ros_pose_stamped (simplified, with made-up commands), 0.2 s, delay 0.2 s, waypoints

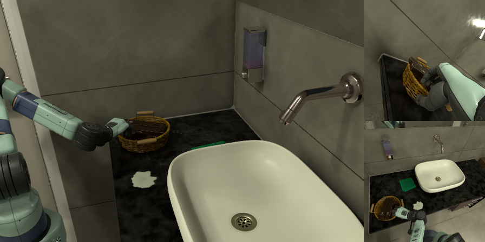R 51 465 61, -5 51 -86, -7 86 51, 30, tips 16 23 124, 21 67 125, 4 69 125, -12 67 122, -28 73 110. Camera 829 -441 729, -44 77 -46, 88 47 -5
pose: {position: {x: 0.0513, y: 0.4655, z: 0.0615}, orientation: {x: 0.042, y: -0.964, z: -0.264, w: 0.012}}
gripper: {position: 0.0296}
thumb: {thumb_x: 0.0155, thumb_y: 0.0232, thumb_z: 0.1239}
index: {index_x: 0.0209, index_y: 0.0668, index_z: 0.1253}
middle: {middle_x: 0.0041, middle_y: 0.0689, middle_z: 0.1248}
ring: {ring_x: -0.0124, ring_y: 0.0672, ring_z: 0.1218}
little: {little_x: -0.0277, little_y: 0.0727, little_z: 0.1096}

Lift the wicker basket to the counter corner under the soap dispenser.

pose: {position: {x: 0.0526, y: 0.4694, z: 0.0405}, orientation: {x: 0.042, y: -0.964, z: -0.263, w: 0.014}}
gripper: {position: 0.0230}
thumb: {thumb_x: 0.0145, thumb_y: 0.0262, thumb_z: 0.1239}
index: {index_x: 0.0209, index_y: 0.0618, index_z: 0.1253}
middle: {middle_x: 0.0041, middle_y: 0.0649, middle_z: 0.1248}
ring: {ring_x: -0.0124, ring_y: 0.0622, ring_z: 0.1218}
little: {little_x: -0.0277, little_y: 0.0696, little_z: 0.1096}
